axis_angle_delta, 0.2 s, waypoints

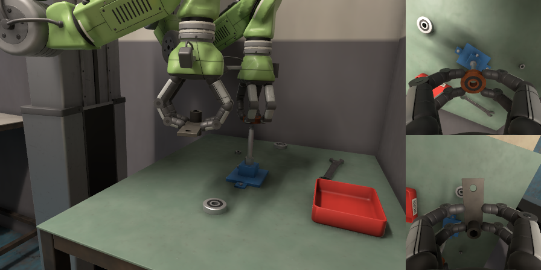R 246 -178 147, 0 0 -100, -99 -10 0, 25, tips 19 -20 130, 18 21 129, -18 21 129, -18 -21 130. L 338 -9 134, 1 -1 -100, -35 94 -1, 27, tips 18 22 130, 18 -21 130, -18 -21 130, -18 21 129. Base. Camera 373 -645 260, -22 94 -25, 97 24 3

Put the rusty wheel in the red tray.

right position: 0.0 0.0 0.0; rotation: -0.97 -0.24 -0.07 0.1; gripper: 1.0; thumb: -0.1 1.5 -0.8; index: 0.0 -2.2 -1.2; middle: 0.0 -2.2 -1.3; ring: 0.0 2.2 -1.2
left position: 0.6 -0.4 0.9; rotation: 0.44 0.15 -0.89 1.1; gripper: 1.2; thumb: 0.0 -1.0 -0.5; index: 0.0 1.6 -0.9; middle: 0.0 1.6 -0.8; ring: 0.0 -1.5 -0.8
base: 0.0 0.0 0.0
